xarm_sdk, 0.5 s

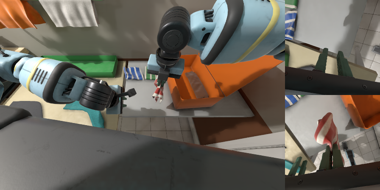R 448 -24 995, 9 -1 -100, -9 -100 1, 4. L 389 138 888, 41 -12 -90, -91 -16 -39, 23. Base. Head 9 57. Camera 179 11 1307, 53 9 -84, 16 -99 0
right.set_servo_cartesian([448.0, -24.4, 995.2, 179.7, -5.3, -5.0])
right.set_gripper_position(32)
left.set_servo_cartesian([388.7, 138.4, 887.8, -156.5, -10.3, -84.3])
left.set_gripper_position(178)
base.move(0.0, 0.0, 0.0)
head.move(9.2, 57.2)

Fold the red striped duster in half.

right.set_servo_cartesian([418.4, -18.1, 978.6, 179.1, -1.5, -24.1])
right.set_gripper_position(25)
left.set_servo_cartesian([388.9, 138.5, 888.2, -156.5, -10.3, -84.3])
